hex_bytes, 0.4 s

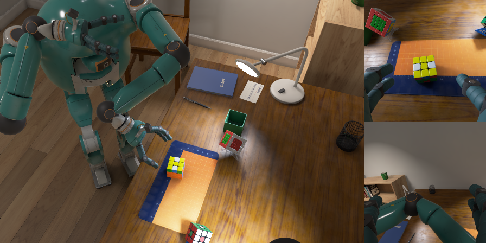R -187 639 872, 100 9 0, -1 12 -99, 126, tips 0 -75 146, 12 74 147, -12 74 147. L -64 1008 715, 70 70 -15, -33 13 -94, 95, tips 0 57 146, 12 -55 146, -12 -55 146. Camera 1136, 1 76 64, 100 -1 0

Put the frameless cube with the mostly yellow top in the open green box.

8007FF8018018008000008008008008008008008008008007F57FF8798008008005AC800798801800859800800859800
